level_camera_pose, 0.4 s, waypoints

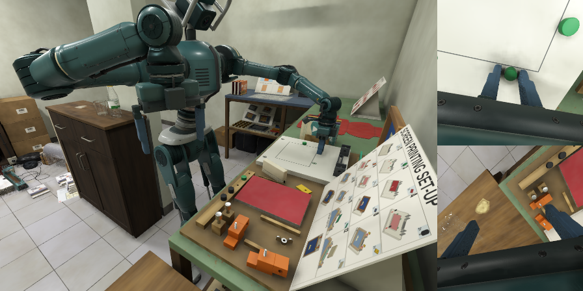R -95 169 396, 1 100 1, 86 -1 51, 110. L 459 405 821, 0 100 -1, 57 1 82, 29. Base. Camera 450, 0 42 91, 100 1 0
R476542349501600501586499551110 L615601455500600499557501582029 B500500500

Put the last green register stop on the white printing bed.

L612592454500600499557501582034
